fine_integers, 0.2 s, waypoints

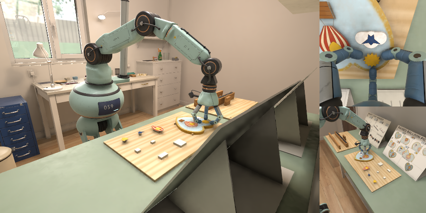R 598 180 21, -1 1 -100, 50 87 0, 43, tips 0 -31 133, 24 14 132, -25 15 131. Base. Camera 946 -482 335, -66 68 -32, 71 70 1
59773,17963,2052,-8033,-30268,-43,4272,0,-3070,13255,2443,1375,13152,-2524,1496,13125,0,0,0

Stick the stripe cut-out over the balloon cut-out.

59602,17693,3705,-8032,-30268,-47,4180,0,-3041,13245,2449,1430,13205,-2447,1464,13096,2,-1,0
